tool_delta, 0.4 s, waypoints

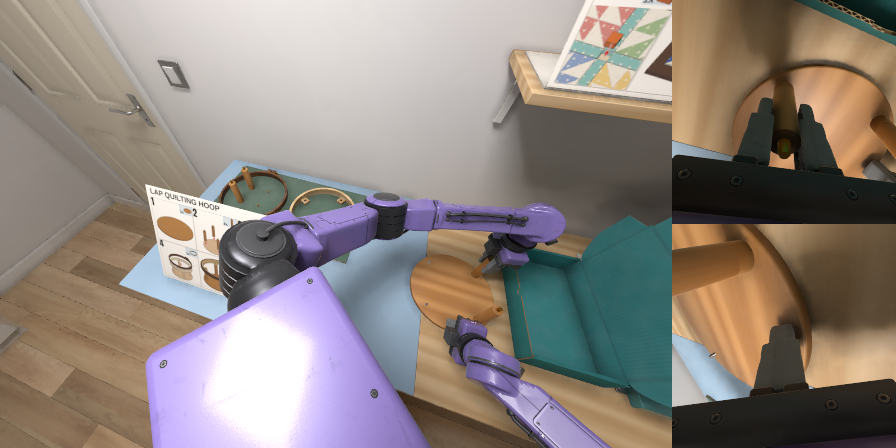R 320 655 143, 17 81 56, -24 58 -78, 0. L 443 599 294, 0 100 0, -13 0 -99, 24. Base. Head 58 54. Camera 1532, 0 80 59, 100 0 0

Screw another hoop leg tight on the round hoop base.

R500503503499500500501 L501499500500500487515 B500500500 E500500
